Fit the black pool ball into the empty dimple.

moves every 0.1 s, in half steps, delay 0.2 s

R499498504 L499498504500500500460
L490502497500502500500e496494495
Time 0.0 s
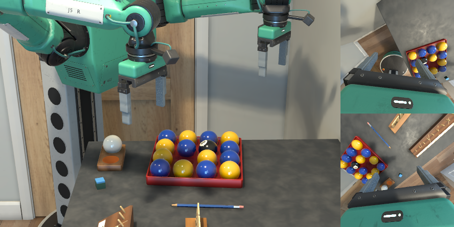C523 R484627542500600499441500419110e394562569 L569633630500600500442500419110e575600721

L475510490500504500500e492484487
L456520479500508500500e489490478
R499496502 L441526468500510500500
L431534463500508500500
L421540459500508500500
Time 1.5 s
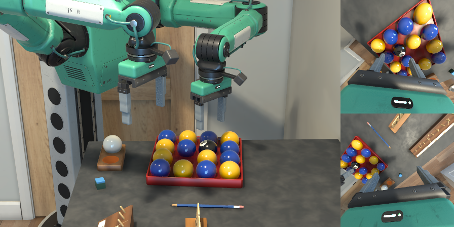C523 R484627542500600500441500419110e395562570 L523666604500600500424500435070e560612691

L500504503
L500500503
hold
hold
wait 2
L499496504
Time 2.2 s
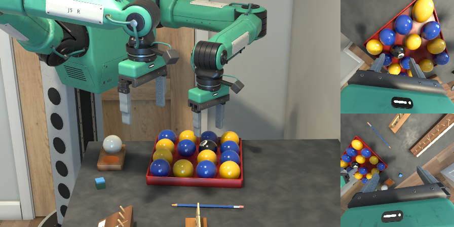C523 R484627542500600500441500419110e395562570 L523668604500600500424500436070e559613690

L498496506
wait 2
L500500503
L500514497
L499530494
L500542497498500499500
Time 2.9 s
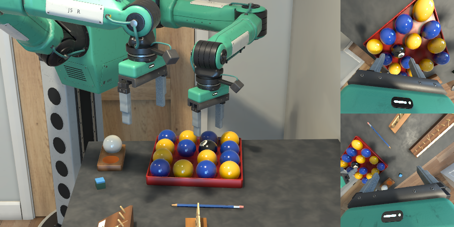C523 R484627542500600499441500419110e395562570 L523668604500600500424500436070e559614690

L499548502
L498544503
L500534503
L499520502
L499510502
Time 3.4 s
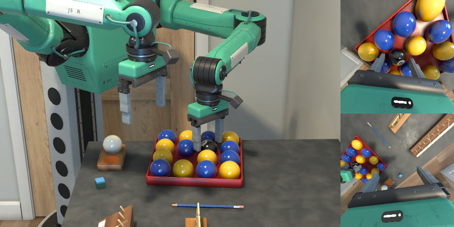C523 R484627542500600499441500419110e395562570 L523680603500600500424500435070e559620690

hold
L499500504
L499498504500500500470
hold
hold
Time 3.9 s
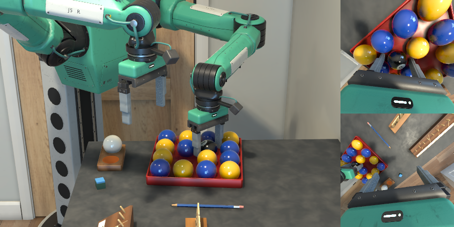C523 R484627542500600500441500419110e395562570 L523683604500600500424500436070e559621690

hold
hold
hold
hold
hold
hold
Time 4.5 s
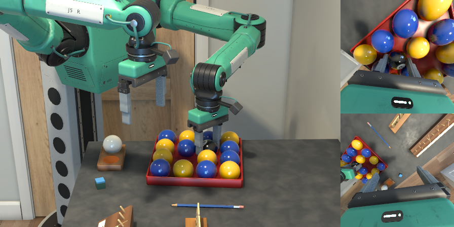C523 R484627542500600500441500419110e395562570 L523683603500600500424500436052e559621690

hold
L500484503
L500470503
L499454502
L496444499
L482444487
L462452473
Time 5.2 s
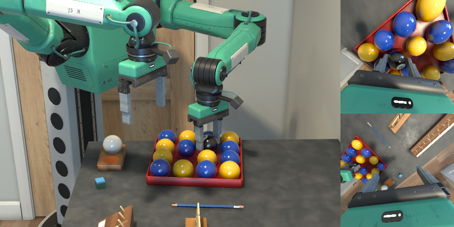C523 R484627542500600499441500419110e395562570 L523676603500600500424500435052e559616690

L445466456
L435482449
L444496458
L464504472
L482506487
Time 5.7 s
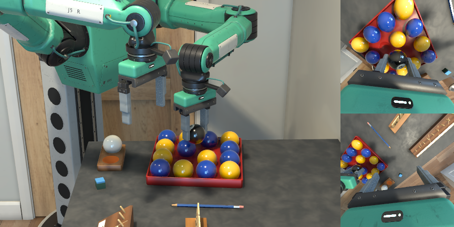C523 R483627542500600499441500419110e395562570 L511667594500600501424501435052e549612680

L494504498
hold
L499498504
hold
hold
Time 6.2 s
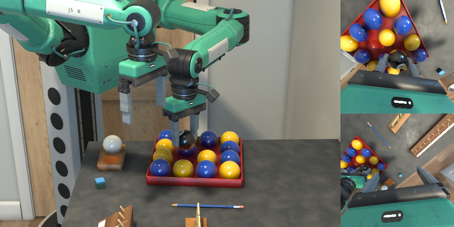C523 R484627542500600499442500419110e395562570 L506668590500600500424500435052e544613675

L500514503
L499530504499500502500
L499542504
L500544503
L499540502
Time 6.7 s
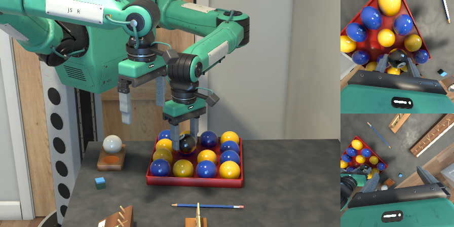C523 R484627542500600500441500419110e395562570 L506672590500600500424500436052e544615676

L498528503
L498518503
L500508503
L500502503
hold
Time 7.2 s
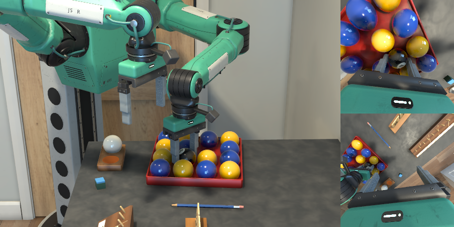C523 R484627542500600500441500419110e395562570 L506682590499600500424499436052e544621676

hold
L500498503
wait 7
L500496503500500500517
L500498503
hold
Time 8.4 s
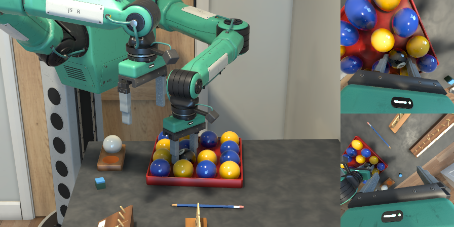C523 R484627542500600499441500419110e395562570 L506682590499600500424499436054e544621676

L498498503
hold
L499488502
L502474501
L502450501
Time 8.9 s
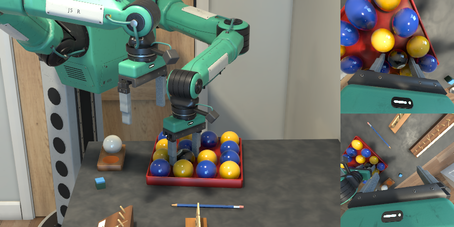C523 R484627542500600500441500419110e395562570 L506682590499600500424499436069e544621676

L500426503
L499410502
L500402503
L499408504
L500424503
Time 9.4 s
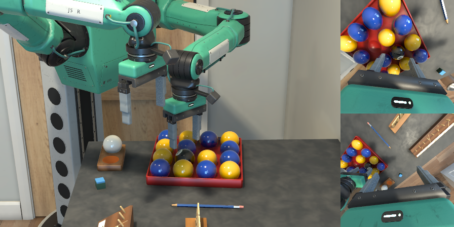C523 R484627542500600500441500419110e395562570 L506667590499600499424499436069e545612676

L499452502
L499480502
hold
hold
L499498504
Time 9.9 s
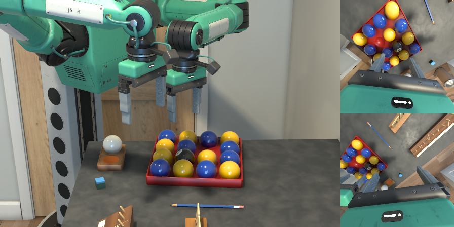C523 R484627542500600500441500419110e395562570 L506650590499600500423499436069e543604676

hold
hold
hold
hold
hold
hold
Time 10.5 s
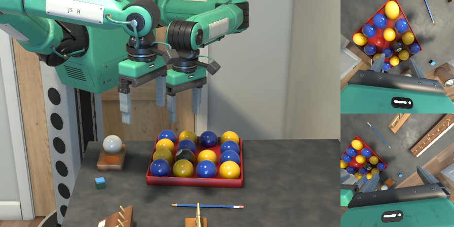C523 R484627542500600499441500419110e395562570 L506650590499600500424499436069e543604676

hold
hold
hold
hold
hold
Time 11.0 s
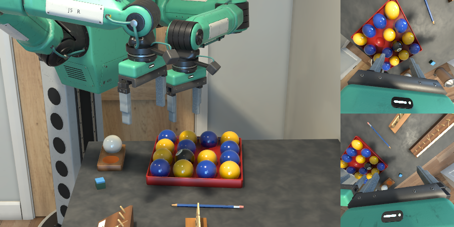C523 R484627542500600500441500419110e395562570 L506650590499600500424499436069e543604676

done
